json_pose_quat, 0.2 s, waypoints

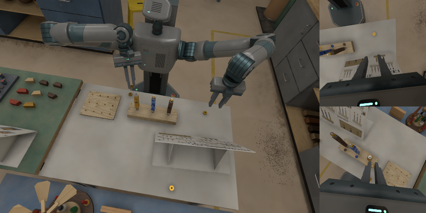R 465 -68 1049, 35 15 -92, 39 -92 0, 14. L 524 359 1085, 0 0 -100, -1 100 0, 36. Base. Camera 998 111 1756, -52 -2 -85, -15 99 7
{"right": {"position": [0.465, -0.068, 1.049], "rotation": [0.038, -0.961, -0.195, -0.191], "gripper": 0.014}, "left": {"position": [0.524, 0.359, 1.085], "rotation": [0.001, 0.004, -1.000, -0.001], "gripper": 0.036}, "base": [0.000, 0.000, 0.000]}

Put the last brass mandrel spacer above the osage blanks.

{"right": {"position": [0.478, -0.044, 1.059], "rotation": [0.034, -0.965, -0.171, -0.196], "gripper": 0.000}, "left": {"rotation": [0.002, 0.004, -1.000, -0.001]}}
